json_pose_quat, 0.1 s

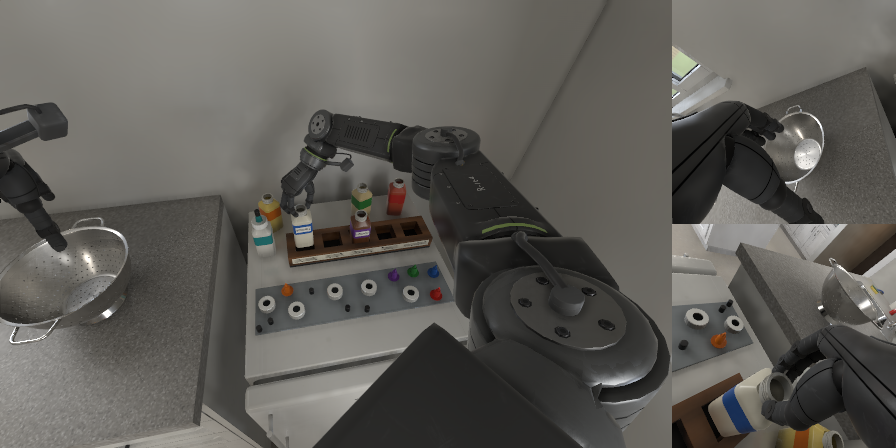R 567 -342 178, 0 1 -100, 9 100 1, 24, tips 12 21 104, 20 57 106, 5 58 105, -9 36 47, -18 35 43. L 510 31 448, 0 0 -100, -100 0 0, 81, tips 13 10 103, 18 -89 104, 3 -90 105, -11 -90 102, -24 -88 86. Base. Head -42 47. Camera 115 -55 693, 51 -45 -73, -67 -75 0
{"right": {"position": [0.567, -0.342, 0.178], "rotation": [0.000, -0.047, -0.999, -0.003], "gripper": 0.024, "thumb": [0.012, 0.021, 0.104], "index": [0.020, 0.057, 0.106], "middle": [0.005, 0.058, 0.105], "ring": [-0.009, 0.036, 0.047], "little": [-0.018, 0.035, 0.043]}, "left": {"position": [0.510, 0.031, 0.448], "rotation": [0.000, 0.707, -0.707, -0.001], "gripper": 0.081, "thumb": [0.013, 0.010, 0.103], "index": [0.018, -0.089, 0.104], "middle": [0.003, -0.090, 0.105], "ring": [-0.011, -0.090, 0.102], "little": [-0.024, -0.088, 0.086]}, "base": [0.000, 0.000, 0.000], "head": [-0.728, 0.819]}

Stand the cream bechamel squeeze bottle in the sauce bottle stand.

{"right": {"position": [0.567, -0.342, 0.177], "gripper": 0.009, "thumb": [0.014, 0.038, 0.099], "index": [0.018, 0.046, 0.103], "middle": [0.005, 0.049, 0.102], "little": [-0.018, 0.036, 0.043]}, "left": {"rotation": [0.001, 0.708, -0.707, -0.002]}, "head": [-0.726, 0.818]}
